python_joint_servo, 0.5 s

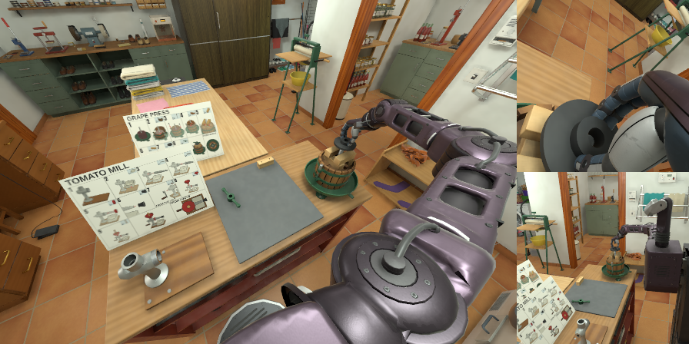R joints 71 93 -81 64 100 -44 -5, 392 -655 1106, 1 1 -100, 90 -43 1, 33, tips 14 15 105, 19 61 106, 5 60 105, -9 36 47, -18 35 43. Torso joints 812. Base. Camera 117 -49 1532, 56 -37 -74, -55 -83 0
arm.servo_j([1.235, 1.618, -1.415, 1.115, 1.738, -0.765, -0.095])
arm.gripper.move(0.033)
arm.move_thumb(0.014, 0.015, 0.105)
arm.move_index(0.019, 0.061, 0.106)
arm.move_middle(0.005, 0.060, 0.105)
arm.move_ring(-0.009, 0.036, 0.047)
arm.move_little(-0.018, 0.035, 0.043)
torso.move(0.812)
base.move(0.000, 0.000, 0.000)

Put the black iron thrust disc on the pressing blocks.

arm.servo_j([1.190, 1.603, -1.460, 1.103, 1.793, -0.685, -0.114])
arm.gripper.move(0.018)
arm.move_thumb(0.014, 0.036, 0.100)
arm.move_index(0.018, 0.049, 0.103)
arm.move_middle(0.005, 0.051, 0.102)
arm.move_ring(-0.009, 0.036, 0.046)
